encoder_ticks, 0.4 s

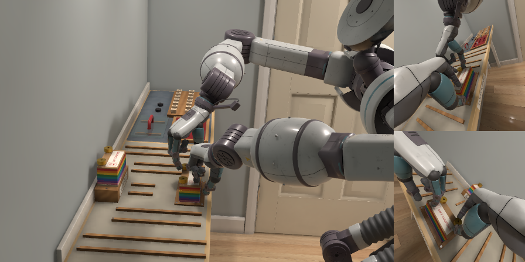R joints 132 25 -96 111 62 -63 63, 696 140 77, -1 3 -100, 84 54 1, 9, tips 22 37 153, 23 78 155, 9 54 86. L joints -16 104 42 122 119 -26 -32, 642 251 68, 13 -25 -96, -55 78 -29, 17, tips 22 -32 153, 23 -83 155, 9 -54 93. Torso joints 282. Base. Camera 616 1489 681, 3 -94 -35, -100 -5 4
3554,2335,955,3315,2755,1334,2760,9,22,37,153,23,78,155,9,54,86,1868,3229,2521,3437,3404,1752,1688,17,22,-32,153,23,-83,155,9,-54,93,282,0,0,2048

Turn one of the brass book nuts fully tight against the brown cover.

3553,2335,955,3314,2755,1335,2760,14,10,35,153,35,80,154,9,55,94,1867,3234,2516,3436,3398,1751,1694,16,22,-31,153,23,-82,154,9,-54,92,282,0,0,2048
